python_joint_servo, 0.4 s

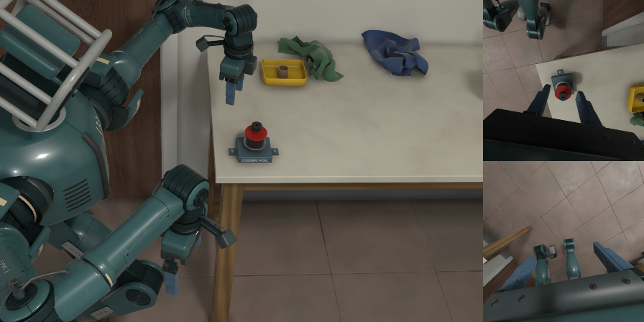R joints 120 40 -94 107 -63 98 -111, 391 -143 208, 0 0 -100, 0 -100 0, 110. L joints 129 84 -98 118 108 -115 -144, 318 386 194, 1 1 -100, 3 100 1, 50. Torso joints 245. Base. Camera 639 -820 1205, -16 69 -71, 95 30 8
right.servo_j([2.097, 0.695, -1.633, 1.874, -1.101, 1.711, -1.941])
right.gripper.move(0.110)
left.servo_j([2.244, 1.464, -1.705, 2.059, 1.893, -2.004, -2.509])
left.gripper.move(0.050)
torso.move(0.245)
base.move(0.000, 0.000, 0.000)

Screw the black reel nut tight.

left.servo_j([2.634, 1.474, -2.075, 2.091, 1.940, -2.006, -2.497])
